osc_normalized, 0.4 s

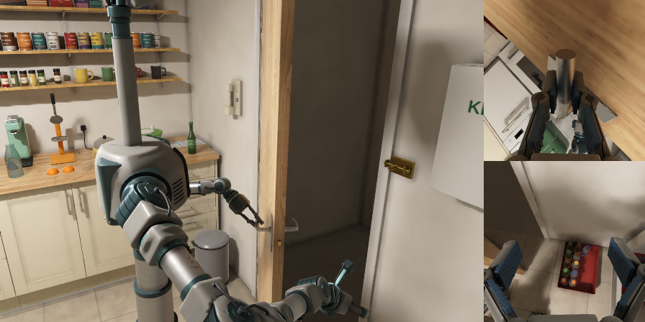R 569 -241 1014, 71 39 -59, 49 -87 1, 96. L 409 265 1008, 61 -52 -60, 70 0 72, 14. Base. Camera 115 -1011 1735, 16 93 -33, 98 -17 0

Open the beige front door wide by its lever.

[-0.001, 0.000, 0.000, 0.000, 0.000, 0.000, -1.00, 0.191, -0.064, 0.000, 0.006, -0.001, -0.024, 1.00, -0.168, 0.030, 0.020]
